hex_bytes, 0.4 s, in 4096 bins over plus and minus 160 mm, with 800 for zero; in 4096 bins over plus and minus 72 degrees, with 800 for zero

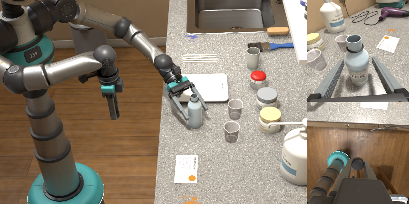R -214 1128 1250, 1 100 -1, -11 -1 -99, 30. L 58 1264 1378, 48 44 -76, -85 1 -53, 73. Camera 1333, -5 66 75, 100 8 0

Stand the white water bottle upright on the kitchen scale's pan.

800802800800800800FEB8368048A680080080017E
